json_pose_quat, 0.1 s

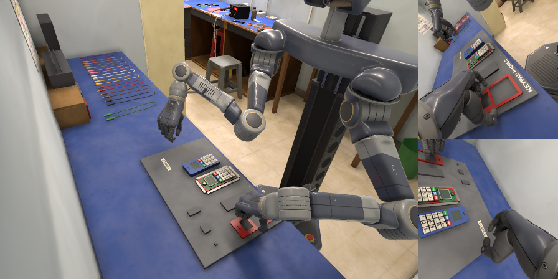R 498 -189 98, 0 0 -100, 79 62 0, 6, tips 18 31 107, 18 62 108, 7 43 74, -10 40 66, -22 39 59. L 434 196 27, 0 0 -100, 0 100 0, 40, tips 15 -9 116, 15 -85 117, 7 -43 74, -10 -40 66, -22 -39 60. Base. Camera 805 496 673, -44 -66 -61, -85 53 4
{"right": {"position": [0.498, -0.189, 0.098], "rotation": [0.001, -0.437, -0.900, 0.002], "gripper": 0.006, "thumb": [0.018, 0.031, 0.107], "index": [0.018, 0.062, 0.108], "middle": [0.007, 0.043, 0.074], "ring": [-0.010, 0.040, 0.066], "little": [-0.022, 0.039, 0.059]}, "left": {"position": [0.434, 0.196, 0.027], "rotation": [0.002, 0.001, -1.000, -0.001], "gripper": 0.040, "thumb": [0.015, -0.009, 0.116], "index": [0.015, -0.085, 0.117], "middle": [0.007, -0.043, 0.074], "ring": [-0.010, -0.040, 0.066], "little": [-0.022, -0.039, 0.060]}, "base": [0.000, 0.000, 0.000]}

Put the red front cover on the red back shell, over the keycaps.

{"right": {"position": [0.505, -0.203, 0.102], "rotation": [0.000, -0.348, -0.937, -0.002], "middle": [0.007, 0.044, 0.073], "little": [-0.021, 0.039, 0.059]}, "left": {"index": [0.016, -0.085, 0.117], "little": [-0.021, -0.039, 0.059]}}
